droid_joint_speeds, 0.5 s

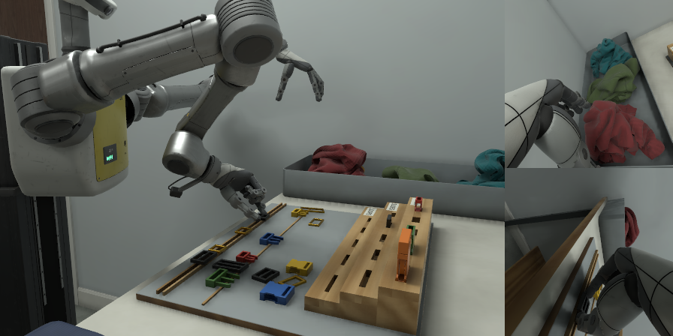R joints 108 31 -109 140 -157 82 -110, 476 -30 30, 66 -26 -70, 40 92 4, 13, tips 15 29 133, 17 68 133, 7 47 76, -11 44 67. L joints 61 73 -22 124 75 -100 56, 591 325 293, 0 0 -100, -100 0 0, 104, tips 9 10 133, 25 -112 135, 6 -113 135, -11 -113 131. Torso joints 591. Base. Camera 490 -987 329, -3 98 -19, 100 3 0

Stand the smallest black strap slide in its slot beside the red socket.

[0.15, 0.14, 0.12, -0.08, 0.33, -0.15, 0.00, 0.85, -0.004, -0.039, 0.011, -0.006, 0.035, 0.014, 0.000, 0.000, -0.008, 0.000, 0.002, -0.006, 0.00, 0.00, 0.00, 0.00, 0.00, 0.00, 0.00, 0.00, 0.000, 0.000, 0.000, 0.000, 0.000, 0.000, 0.000, 0.000, 0.000, 0.000, 0.000, 0.000, 0.000, 0.000, 0.000, 0.000]
